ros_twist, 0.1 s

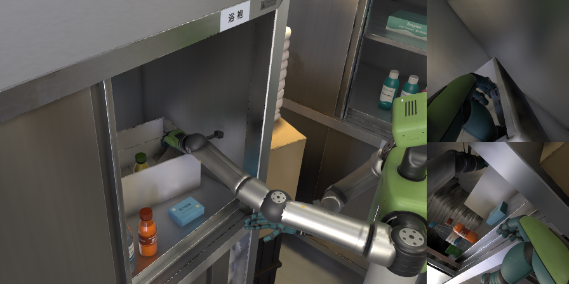R 456 106 1065, 58 81 -3, 81 -58 0, 77, tips 15 1 124, 21 93 125, 4 93 125, -13 93 122, -28 95 107. L 803 -94 1158, 25 -29 -92, -72 58 -38, 62, tips 15 -10 124, 21 -87 125, 4 -87 126, -13 -78 122, -28 -82 109. Camera 312 1168 2151, 22 -79 -58, -95 -30 3

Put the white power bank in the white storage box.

right_twist: {linear: {x: 0.000, y: 0.000, z: 0.000}, angular: {x: 0.00, y: 0.00, z: 0.00}}
right_gripper: {position: 0.077}
right_thumb: {thumb_x: 0.000, thumb_y: 0.000, thumb_z: 0.000}
right_index: {index_x: 0.000, index_y: 0.000, index_z: 0.000}
right_middle: {middle_x: 0.000, middle_y: 0.000, middle_z: 0.000}
right_ring: {ring_x: 0.000, ring_y: 0.000, ring_z: 0.000}
right_little: {little_x: 0.000, little_y: 0.000, little_z: 0.000}
left_twist: {linear: {x: 0.000, y: 0.000, z: 0.000}, angular: {x: 0.00, y: 0.00, z: 0.00}}
left_gripper: {position: 0.047}
left_thumb: {thumb_x: -0.010, thumb_y: 0.154, thumb_z: 0.045}
left_index: {index_x: 0.006, index_y: -0.099, index_z: 0.011}
left_middle: {middle_x: -0.001, middle_y: -0.053, middle_z: 0.005}
left_ring: {ring_x: 0.000, ring_y: 0.013, ring_z: 0.000}
left_little: {little_x: 0.000, little_y: 0.000, little_z: 0.000}
